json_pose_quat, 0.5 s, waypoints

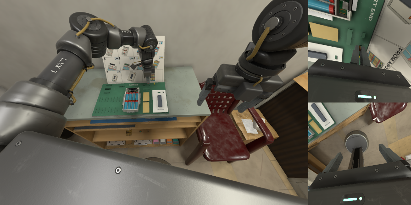R 338 -147 1171, 0 0 -100, 0 -100 0, 110. L 638 167 935, 1 0 -100, 97 25 1, 6. Base. Camera 122 15 1431, 57 12 -81, 21 -98 0
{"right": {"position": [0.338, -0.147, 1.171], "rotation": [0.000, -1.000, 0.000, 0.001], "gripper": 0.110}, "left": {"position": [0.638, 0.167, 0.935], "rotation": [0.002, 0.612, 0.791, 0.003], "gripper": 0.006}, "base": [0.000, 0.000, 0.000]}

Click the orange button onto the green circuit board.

{"right": {"position": [0.337, -0.146, 1.171]}, "left": {"position": [0.574, 0.217, 0.945], "rotation": [0.001, 0.612, 0.791, 0.001], "gripper": 0.000}}
